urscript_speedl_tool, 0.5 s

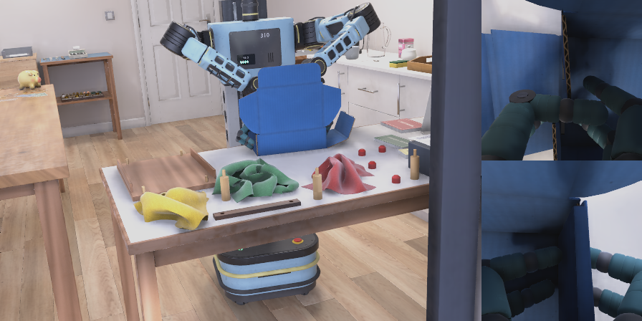R 17 480 1739, -4 79 -61, -97 -17 -15, 8, tips 18 -7 107, 19 17 108, -19 14 107, -19 -15 106. L 227 463 1808, 4 98 -21, -99 0 -17, 0, tips 18 30 131, 19 22 85, -19 -20 130, -19 17 129. Base. Camera 491, -2 28 96, 100 7 0

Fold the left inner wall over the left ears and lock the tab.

speedl(in_tool([-0.002, 0.002, 0.000, 0.01, 0.00, 0.02]), a=5) # right
rq_move(255) # right
set_thumb([0.000, 0.010, -0.009]) # right
set_index([0.000, -0.020, -0.016]) # right
set_middle([0.000, -0.018, -0.014]) # right
set_ring([0.000, 0.018, -0.010]) # right
speedl(in_tool([0.028, -0.020, -0.162, -0.06, -0.05, 0.01]), a=5) # left
rq_move(255) # left
set_thumb([0.000, 0.000, 0.000]) # left
set_index([0.000, 0.006, -0.001]) # left
set_middle([0.000, -0.002, 0.001]) # left
set_ring([0.000, 0.001, 0.003]) # left
set_base([0.000, 0.000, 0.000])
